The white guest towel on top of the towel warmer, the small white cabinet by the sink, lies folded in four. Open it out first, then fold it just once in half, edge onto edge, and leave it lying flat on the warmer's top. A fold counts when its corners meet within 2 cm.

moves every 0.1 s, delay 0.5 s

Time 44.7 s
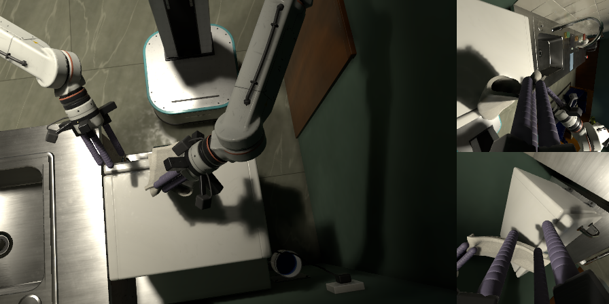C576 R429731298534562429409540490050e327676398 L465711276430565469438424481009e536657391

L503521476493496501500
L504521479494496500500
L504521487496497500500
L504521495
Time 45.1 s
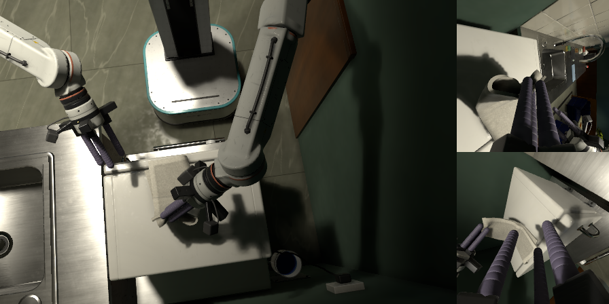C576 R429731298534561429409540490050e327676398 L467722261433561458440422484009e532669383

L504519499
L503516499
L502514496
L501511494500499500511
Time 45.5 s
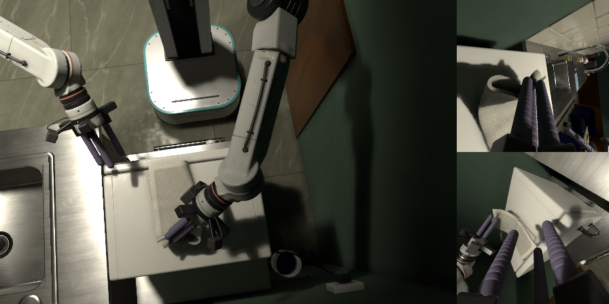C576 R429731298534562429409540490050e327676398 L468732251434557451441420487009e529680379

L500504496500498500500
L500497498501497501523
L500491497503493502500
L500489495505489502514
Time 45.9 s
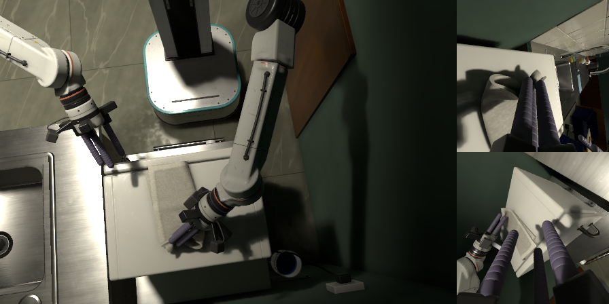C576 R429731298534561429409540490050e327676398 L469739249434557450441420487009e529685378

L502486494505487502500
L504483494506485502508
L508480496507485502500
L511478499507485502504
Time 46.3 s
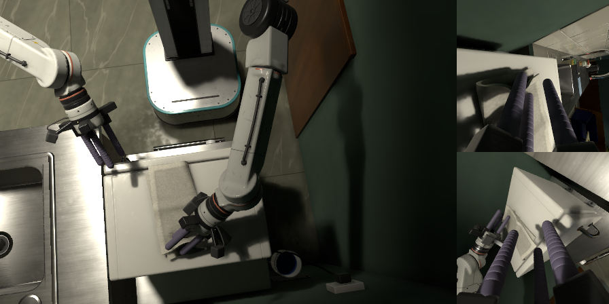C576 R429731298534561429409540490050e327676398 L469741246436557448443420483036e526690376

L515477502507485503500
L515479505506486503500
L511487505503491501500
L505496503501497500500
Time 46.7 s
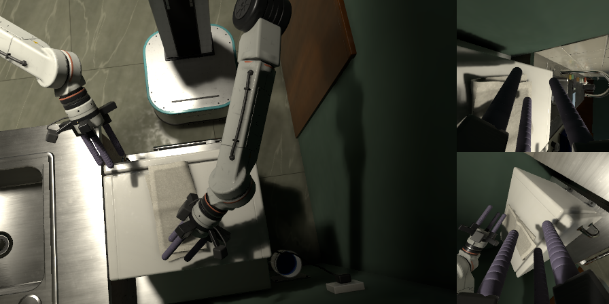C576 R429731298534561429409540490050e327676398 L470734242447561441452421462056e520683377

L502500502
hold
L501499502
hold
